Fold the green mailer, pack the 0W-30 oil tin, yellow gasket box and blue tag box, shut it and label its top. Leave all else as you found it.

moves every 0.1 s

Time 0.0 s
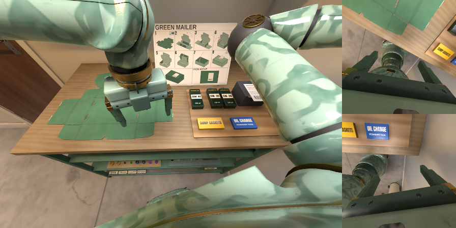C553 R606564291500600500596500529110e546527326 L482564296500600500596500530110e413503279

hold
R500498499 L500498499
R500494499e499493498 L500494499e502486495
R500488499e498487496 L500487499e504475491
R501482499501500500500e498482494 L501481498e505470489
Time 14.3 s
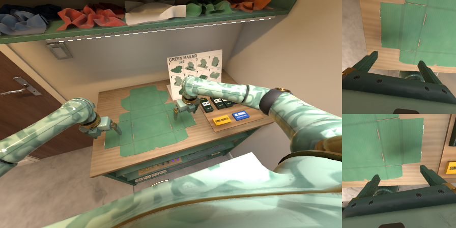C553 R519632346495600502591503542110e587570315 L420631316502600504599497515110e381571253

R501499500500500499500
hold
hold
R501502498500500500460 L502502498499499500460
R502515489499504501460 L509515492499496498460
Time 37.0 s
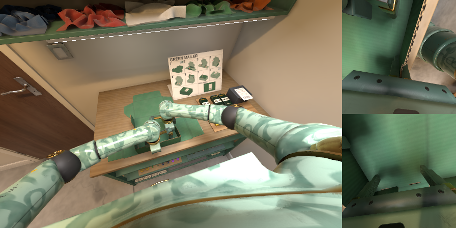C553 R494662338500600500473500596110e559586312 L478661310500600501528501404002e420589270

hold
R502491501501500500500
R501468502502500500500
R500450508504500501500
R501448517504500501500
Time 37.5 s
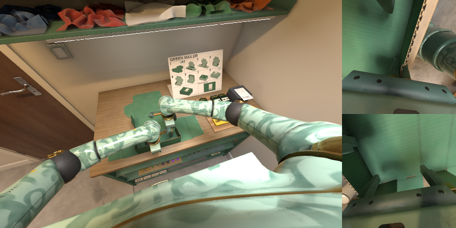C553 R495650339499600504473496596110e563582315 L478661309500600502528502404002e420589270

R504461530504499501500
R506479544504499501500
R508493551504500501500
R509501548504500501500
R507503538504500501500
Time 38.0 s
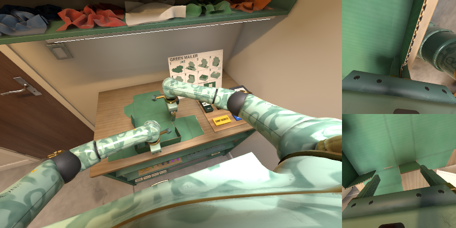C553 R498640361497599511472489595110e562575319 L478661309500600502528502404002e420589270

R505502524
R502501512
hold
hold
R500499500
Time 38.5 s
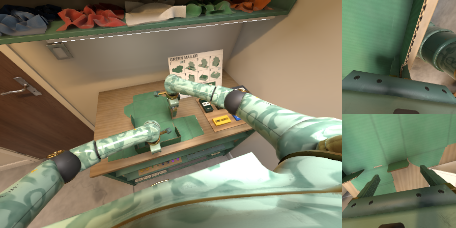C553 R500641368497599512472487595110e560575320 L478661309500600502528502404002e420589270

hold
R500508499
R500523498
R499535498500499500500
R499538498
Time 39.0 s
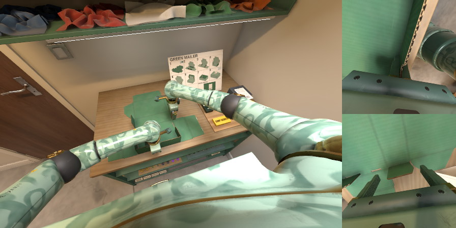C553 R499651367497599512472487595110e558578318 L478661309500600501528502404002e420589270

R501528494
R503512487
R505494484498500500500
R505481485495500499500
R505474482493500498500
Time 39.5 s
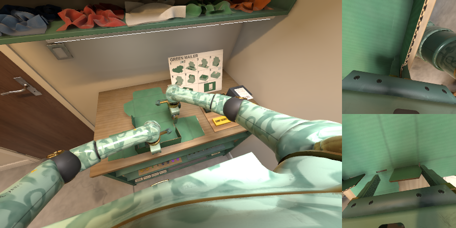C553 R501651361497600508472491595110e560580316 L478661309500600501527501404002e419589270

R507472476492500497500
R510475469492499497500
R511482465
R511491465497500499500
R511499466
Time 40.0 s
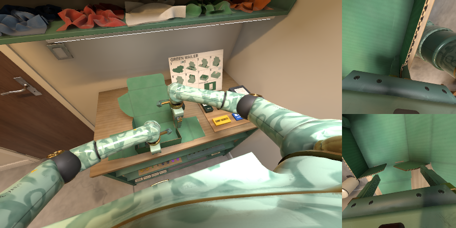C553 R506641346500600502471498596110e571577317 L478661309500600500526500403002e420589270

R509505470498500500495 L499501502500498500500
R507510475
R505512483497499499491
R504511490
R503509497498500499481
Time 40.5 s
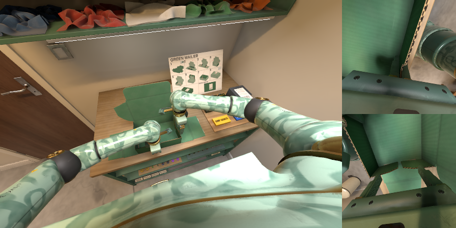C553 R509644336499600501471499596085e578579314 L478661309500600500527500404002e420589271

R503509499
R503508502 L500501500501500500522
R503509502
hold
hold
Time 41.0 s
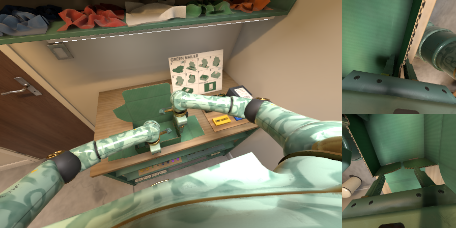C553 R509644336499600500471500596079e578579314 L478662309500600501528500404024e420589271

L501487502
L500465502
L499453501500504500500
L497455500500512500500
L490463500500518500500
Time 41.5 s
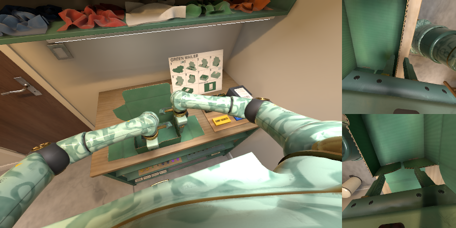C553 R509644336499600500471500596079e578579314 L478645309501600502520501402024e414582275

L480471499500519500500
L471480497500519500500
L465489496500520500500
L462495496500520500500
L461498496500519500500
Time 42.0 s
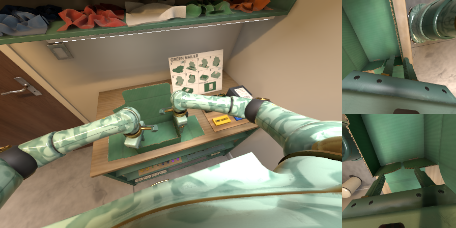C553 R509644336499600500471500596079e578579314 L460635307502600502481503402024e399576270

L462499496500519500475
L462498496501519500500
L463499495501519500500
L462500496501519500500
L462502499500519500500
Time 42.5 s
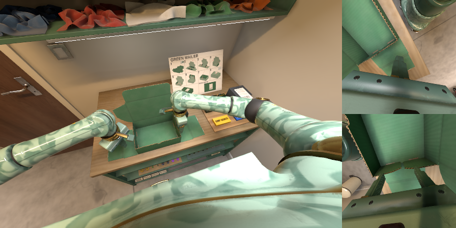C553 R509644336499600500471500596079e578579314 L440635304503600503448504415000e385573258

L462506501500520500500
L464510504501519499500
L465514507501519499500
L466516509501519500500
L468518510501519500500
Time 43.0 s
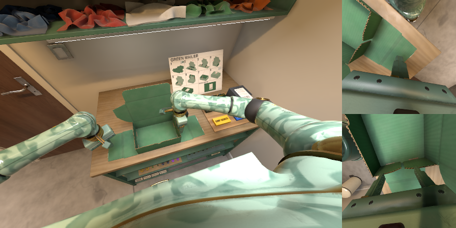C553 R509644336499600500471500596079e578579314 L421641307505600502422506438000e378571248

L468518510501520500500
L468518510501520500500
L470517510501518500500
L472516509502516500500
L478512507501513500500
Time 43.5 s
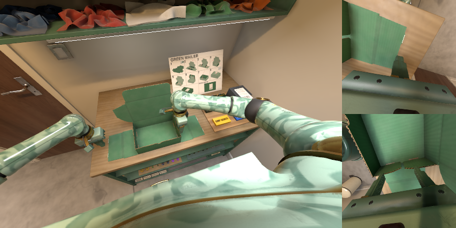C553 R509644336499600500471500596079e578579314 L406650311507600502407507465000e378573246

L486507505501509500500
L494503503
L498502501
hold
hold
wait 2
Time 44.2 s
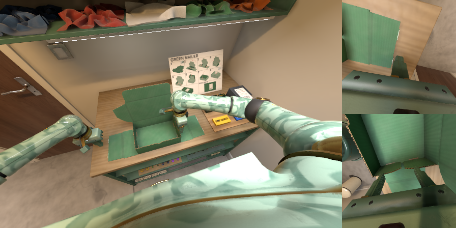C553 R509644336499600500471500596079e578579314 L402652312507600502404507472000e378573246

hold
L500500502
L500500503
hold
L501500501
hold
L501503501
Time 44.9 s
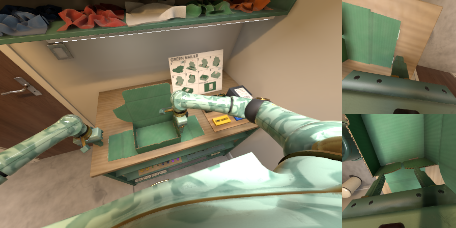C553 R509644336499600500471500596079e578579314 L402652312507600502404507472000e379573246

L503517501
L505531500
L505529500
L504518501
L506507503
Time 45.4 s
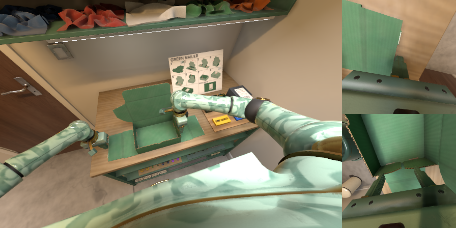C553 R509644337499600500471500596079e578579314 L404662312507600502404507472000e383579248

L509501503
L509498503500500498500
L507493503
L508486504
L510482504501500498500
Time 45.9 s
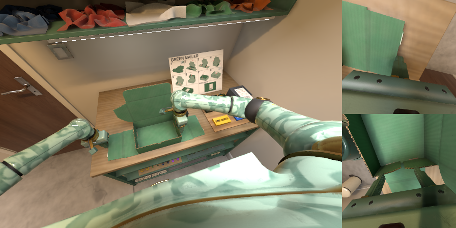C553 R510644337500600500471500596079e578579314 L406659313507600502404507472000e383578248

L513480505
L515479505
L518479506
L520481507
L521484507
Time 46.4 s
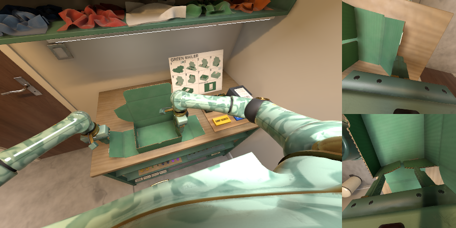C553 R510644337500600500471500596080e578579314 L413648315508600502404508472000e381574250

L517488506
L495497499501500496500
L473506493502500494500
L469516491502500494500
L479523494501500496500
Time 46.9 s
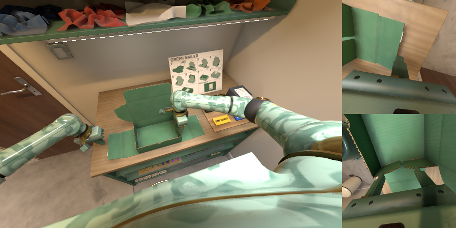C553 R510644337500600500471500596080e578579314 L405651312515599504405515472000e378573245

L490520497501500497500
L496512500
hold
hold
L500500500
